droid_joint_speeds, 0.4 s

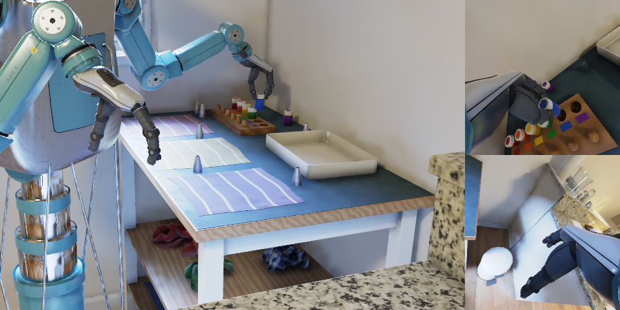R joints 24 31 -8 142 29 -115 31, 401 -250 215, 0 0 -100, 100 0 0, 96, tips 15 -12 123, 21 106 124, 4 106 125. L joints -5 37 58 91 29 -79 5, 276 715 111, 0 -1 -100, -62 -79 0, 23, tips 15 -27 124, 21 -66 125, 4 -65 125. Torso joints 336. Base. Camera 928 -1029 508, -37 88 -31, 92 40 2

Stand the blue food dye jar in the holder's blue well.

[0.00, 0.00, 0.00, 0.00, 0.00, 0.00, 0.00, 0.00, 0.000, 0.000, 0.000, 0.000, 0.000, 0.000, 0.000, 0.000, 0.000, 0.00, -0.08, -0.05, -0.14, -0.05, 0.20, -0.04, 0.91, 0.000, 0.000, 0.000, 0.000, 0.000, 0.000, 0.000, 0.000, 0.000, 0.000, 0.000, 0.000, 0.000]
